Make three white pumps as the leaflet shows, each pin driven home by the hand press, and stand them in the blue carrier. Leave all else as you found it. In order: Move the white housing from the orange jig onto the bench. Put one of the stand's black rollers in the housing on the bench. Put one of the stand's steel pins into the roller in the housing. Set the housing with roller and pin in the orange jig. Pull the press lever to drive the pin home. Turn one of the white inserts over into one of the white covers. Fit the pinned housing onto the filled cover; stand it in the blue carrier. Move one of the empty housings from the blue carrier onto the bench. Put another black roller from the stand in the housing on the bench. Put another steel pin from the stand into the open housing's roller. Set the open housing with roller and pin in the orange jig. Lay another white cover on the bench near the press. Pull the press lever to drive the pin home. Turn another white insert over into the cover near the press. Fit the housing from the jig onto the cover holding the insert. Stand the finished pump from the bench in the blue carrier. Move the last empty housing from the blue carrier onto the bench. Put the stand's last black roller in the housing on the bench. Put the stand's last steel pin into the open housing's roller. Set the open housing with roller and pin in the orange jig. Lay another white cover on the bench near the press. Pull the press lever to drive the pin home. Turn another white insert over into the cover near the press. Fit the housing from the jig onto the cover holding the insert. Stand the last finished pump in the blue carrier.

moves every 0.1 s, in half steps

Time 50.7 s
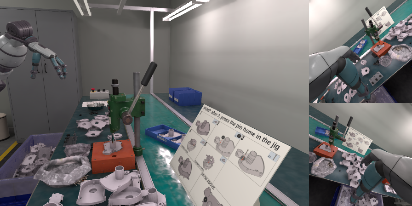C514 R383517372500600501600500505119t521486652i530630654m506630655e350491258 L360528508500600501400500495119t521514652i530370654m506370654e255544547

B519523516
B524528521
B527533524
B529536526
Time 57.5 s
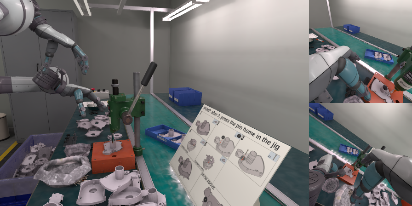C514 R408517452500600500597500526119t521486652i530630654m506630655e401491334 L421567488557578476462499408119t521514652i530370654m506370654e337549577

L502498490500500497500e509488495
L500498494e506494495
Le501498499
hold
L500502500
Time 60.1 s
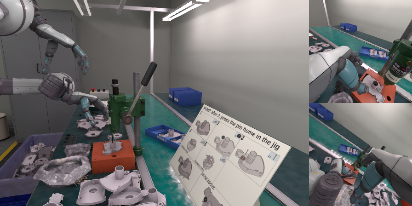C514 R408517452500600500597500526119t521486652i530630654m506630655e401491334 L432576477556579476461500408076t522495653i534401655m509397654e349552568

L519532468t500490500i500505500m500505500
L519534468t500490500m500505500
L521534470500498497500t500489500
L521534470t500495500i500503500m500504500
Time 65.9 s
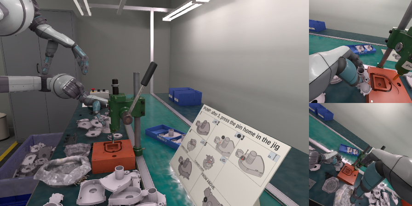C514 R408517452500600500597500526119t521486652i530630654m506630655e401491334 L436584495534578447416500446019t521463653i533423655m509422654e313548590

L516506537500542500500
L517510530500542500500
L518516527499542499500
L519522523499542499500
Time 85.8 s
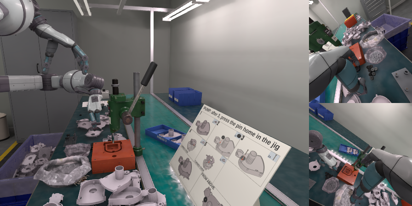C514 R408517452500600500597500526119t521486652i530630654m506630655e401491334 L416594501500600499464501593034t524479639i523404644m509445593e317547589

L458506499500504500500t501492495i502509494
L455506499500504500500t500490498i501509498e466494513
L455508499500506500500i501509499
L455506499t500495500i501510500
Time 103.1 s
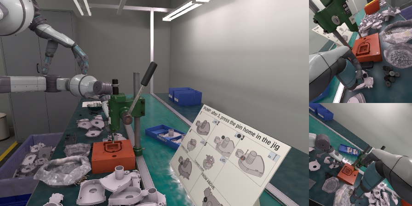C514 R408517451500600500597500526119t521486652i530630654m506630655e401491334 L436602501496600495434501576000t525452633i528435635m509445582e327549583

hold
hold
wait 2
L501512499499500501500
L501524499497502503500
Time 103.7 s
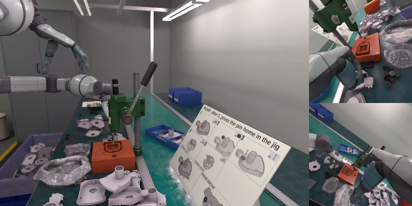C514 R408517452500600500597500526119t521486652i530630654m506630655e401491334 L436603501495600495435501576000t525452633i528435635m509445582e327549583

L500528500
L501520501
L500510500
hold
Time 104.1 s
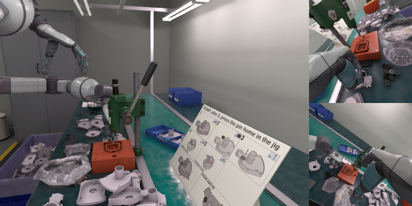C514 R408517452500600500597500526119t521486652i530630654m506630655e401491334 L436607501495600494435501576000t525452633i528435635m509445582e328551583

hold
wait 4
L500500500501500499500
L500500500502500496500
hold
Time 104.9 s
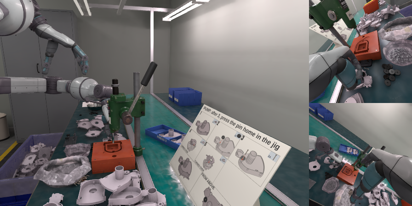C514 R408517452500600500597500526119t521486652i530630654m506630655e401491334 L436607501496600495435502576000t525452633i528435635m509445582e327551583

hold
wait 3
L500500500500500503500
L500500500498500504500
L501500501498500504500
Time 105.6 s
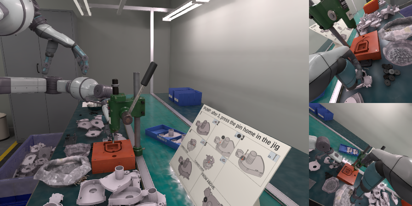C514 R408517452500600500597500526119t521486652i530630654m506630655e401491334 L436606501495600494435501576000t525452633i528435635m509445582e328551583

hold
L500500500
hold
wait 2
L500500500499500499500
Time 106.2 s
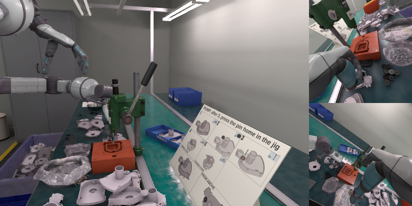C514 R408517452500600500597500526119t521486652i530630654m506630655e401491334 L436607501494600494435501576000t525452633i528435635m509445582e328551583

L500500500497500494500
L499500501
hold
hold
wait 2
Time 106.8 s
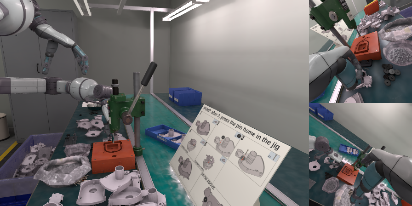C514 R408517452500600500597500526119t521486652i530630654m506630655e401491334 L436607501497600493435503576000t525452633i528435635m509445582e327552583

L500500500496500498500
L499500501493500498500
hold
L500500503
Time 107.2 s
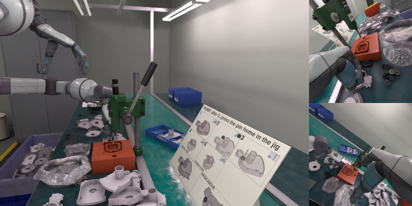C514 R408517452500600500597500526119t521486652i530630654m506630655e401491334 L436606501498599490435506576000t525452633i528435635m509445582e325553584

hold
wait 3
L500502500
L500504500
hold
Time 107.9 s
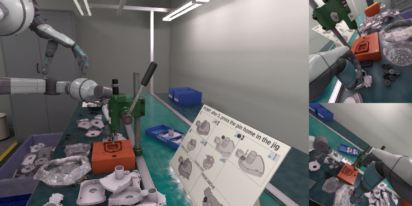C514 R408517452500600500597500526119t521486652i530630654m506630655e401491334 L436607502497599490435506576000t525452633i528435635m509445582e325553584

hold
hold
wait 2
L500492500
L501482499
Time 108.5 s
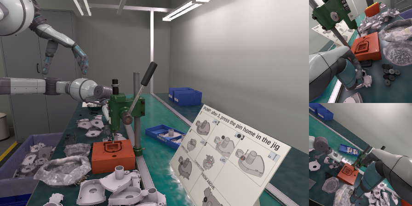C514 R408517452500600500597500526119t521486652i530630654m506630655e401491334 L436607502497599490435506576000t525452633i528435635m509445582e325553584

L500474497504500504500e513478496
L502472496508500506500e517472495
L502480496
L501492499
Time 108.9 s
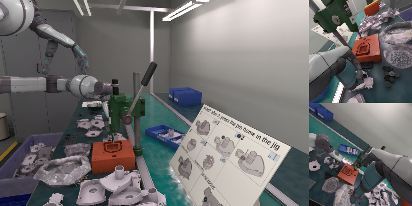C514 R408517451500600500597500526119t521486652i530630654m506630655e401491334 L436602501495600493435502576000t525452633i528435635m509445582e328549583

hold
hold
hold
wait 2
L499512501
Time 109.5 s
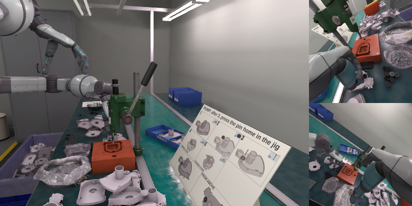C514 R408517452500600500597500526119t521486652i530630654m506630655e401491334 L436602501495600493435502576000t525452633i528435635m509445582e328549583

L499524501501500499500
L499528501
L500520500
hold
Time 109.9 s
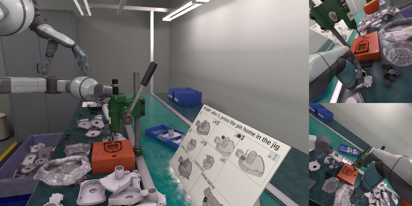C514 R408517452500600500597500526119t521486652i530630654m506630655e401491334 L436606501496600494435502576000t525452633i528435635m509445582e327551583

hold
L500500500
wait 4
L500502500
L500504500
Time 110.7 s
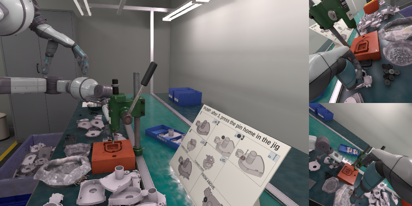C514 R408517452500600500597500526119t521486652i530630654m506630655e401491334 L436607501496600494435502576000t525452633i528435635m509445582e327551583

hold
hold
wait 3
L500502500
hold
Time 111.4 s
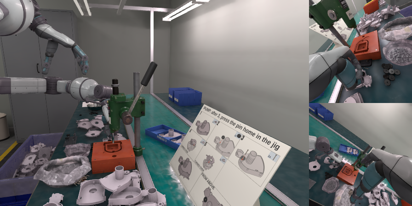C514 R408517452500600500597500526119t521486652i530630654m506630655e401491334 L436607501496600494435502576000t525452633i528435635m509445582e327552583

hold
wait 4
L500494500t500497499
L500484500t500498499
L500474500
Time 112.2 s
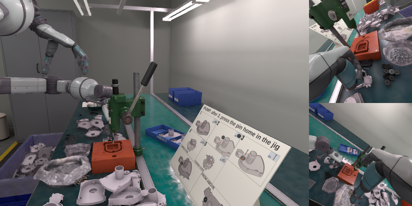C514 R408517452500600500597500526119t521486652i530630654m506630655e401491334 L436606501495600494435502576000t525452633i528435635m509445582e327551583

L499470499
L500478497e503484500
L501490499
hold
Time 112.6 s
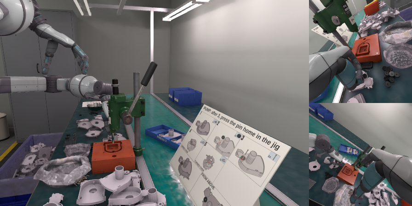C514 R408517452500600500597500526119t521486652i530630654m506630655e401491334 L436602501496600494435502576000t525452633i528435635m509445582e328549583

hold
hold
hold
hold
L500512500
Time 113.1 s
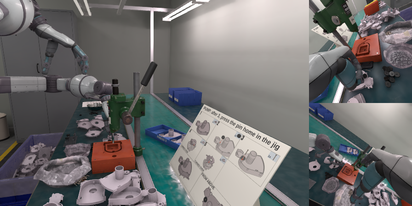C514 R408517452500600500597500526119t521486652i530630654m506630655e401491334 L436602501496600494435502576000t525452633i528435635m509445582e328549583

L501522501500500503500
L501528501
L501520501
hold
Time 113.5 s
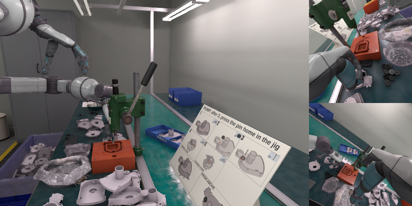C514 R408517452500600500597500526119t521486652i530630654m506630655e401491334 L436607501494600494435501576000t525452633i528435635m509445582e328551583

hold
hold
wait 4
L500504500
L500506500
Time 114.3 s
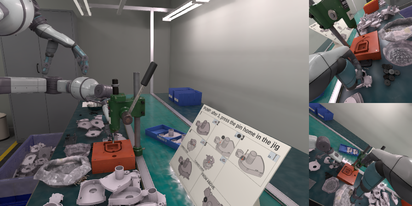C514 R408517452500600500597500526119t521486652i530630654m506630655e401491334 L436607501494600494435501576000t525452633i528435635m509445582e328551583

hold
hold
hold
hold
hold
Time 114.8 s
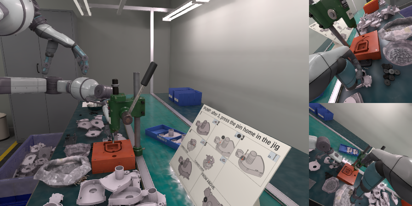C514 R408517452500600500597500526119t521486652i530630654m506630655e401491334 L436607501494600494435501576000t525452633i528435635m509445582e328551583

L500494500
L500484500
L501474499
L499470499
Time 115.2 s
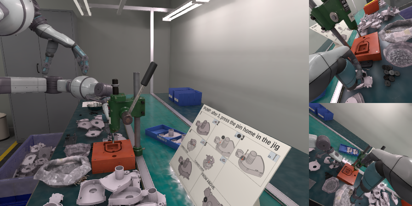C514 R408517452500600500597500526119t521486652i530630654m506630655e401491334 L436604501494600494435501576000t525452633i528435635m509445582e328551583

L499478499
hold
hold
hold
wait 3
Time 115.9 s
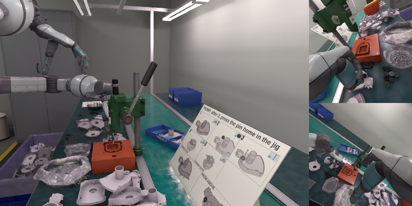C514 R408517452500600500597500526119t521486652i530630654m506630655e401491334 L436602501494600494435501576000t525452633i528435635m509445582e328550583

L501512501499500501500
L503524500e501506499
L501528501499500501500e501506499
L501520501
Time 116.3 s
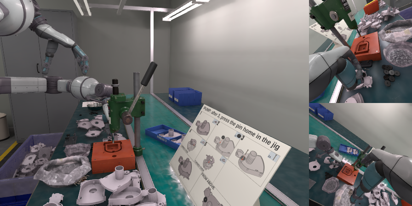C514 R408517452500600500597500526119t521486652i530630654m506630655e401491334 L436606501493600493435501576000t525452633i528435635m509445582e328551583

L500510500
hold
hold
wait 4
L500504500
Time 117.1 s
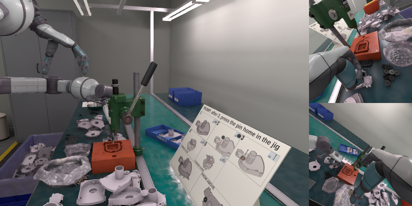C514 R408517452500600500597500526119t521486652i530630654m506630655e401491334 L436607501493600493435501576000t525452633i528435635m509445582e328551583

L500506500
hold
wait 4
L500504500
L500510500
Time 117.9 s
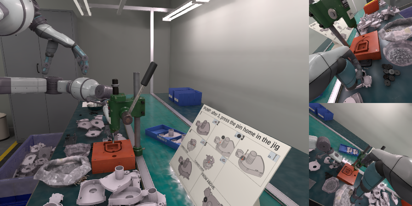C514 R408517452500600500597500526119t521486652i530630654m506630655e401491334 L436607501494600493435501576000t525452633i528435635m509445582e328552582

L499512499
L499512499
hold
hold
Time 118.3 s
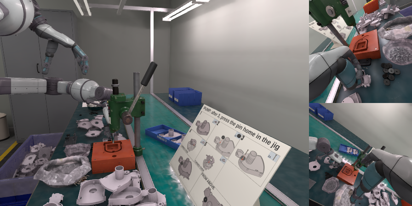C514 R408517452500600500597500526119t521486652i530630654m506630655e401491334 L436610501493600493435501576000t525452633i528435635m509445582e328553582

hold
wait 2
Lt500499500i500502499
Lt501500500i500501500
Lt500501500i500499500
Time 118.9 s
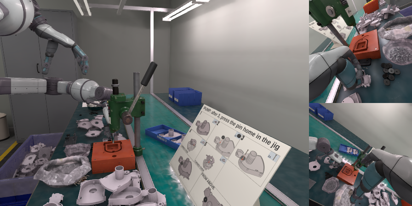C514 R408517452500600500597500526119t521486652i530630654m506630655e401491334 L436610501493600493435501576000t525452633i528435635m509445582e328553582

Lt500502500i500496500m500500502
Lt499506500i499492500m500501506
Lt500508500i499490500m500500507
Lt500506500i499493500m499500507
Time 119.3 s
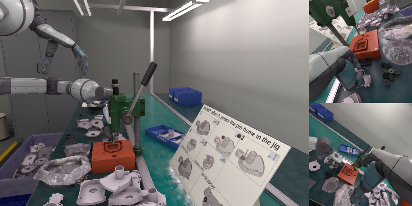C514 R408517452500600500597500526119t521486652i530630654m506630655e401491334 L436610501493600493435501576001t524458633i527427635m509446587e328553582

Lt500502500m499500505
Lm500500503
hold
L500496500m500500501
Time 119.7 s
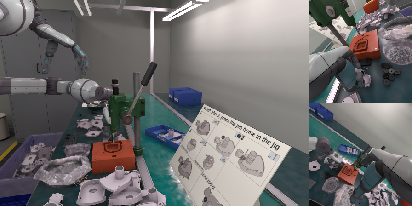C514 R408517452500600500597500526119t521486652i530630654m506630655e401491334 L436610501493600493435501576005t524460633i527424635m509446592e328553582

L500488500
L500472500
L500456500
L500448500e500476503
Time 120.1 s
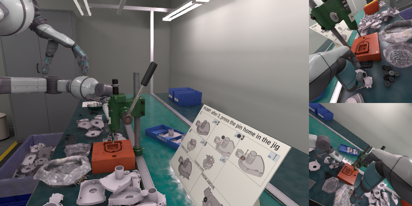C514 R408517452500600500597500526119t521486652i530630654m506630655e401491334 L436603501494600493435501576004t524460633i527424635m508446593e328551583

L500450500e501476501
L500462500e503480500
L500482500
hold
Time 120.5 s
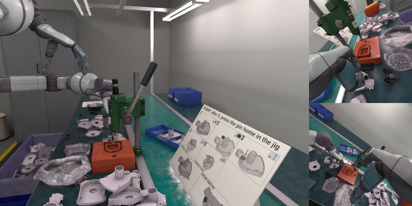C514 R408517452500600500597500526119t521486652i530630654m506630655e401491334 L436597501493600493435501576004t524460633i527424635m508446593e328547583

hold
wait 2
Lt500504505i499494507m500500505
Lt500518516i499479517m499495526
Lt501535519i501461518m498467551
